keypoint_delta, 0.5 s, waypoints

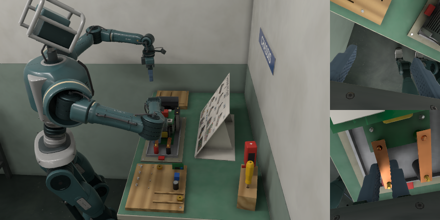R -81 945 1299, 0 100 2, 99 0 -11, 17. L -116 780 1698, 0 100 0, 11 0 -99, 84. Base. Camera 995, -2 51 86, 100 4 0

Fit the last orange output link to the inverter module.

R501500500486499502515499499 L500500500
